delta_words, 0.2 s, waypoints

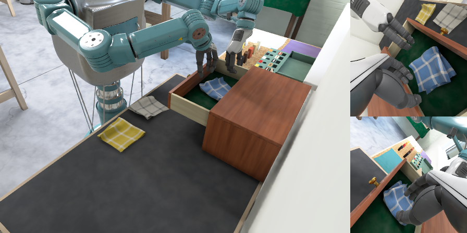R 139 466 775, 8 99 -6, 60 0 80, 38, tips 15 21 124, 21 73 126, 4 74 125. L 262 470 831, 27 96 3, 56 -18 81, 38, tips 15 -20 124, 21 -73 125, 4 -73 125. Base. Camera 687, 4 67 74, 100 -6 0

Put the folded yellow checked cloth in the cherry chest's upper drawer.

R left 39 up 10 near 9 tipaway 0t500500500i500500500m500499500 L left 36 up 13 near 14 tipnear 1 cw 1 tipleft 5 open 1t500500500m500500500
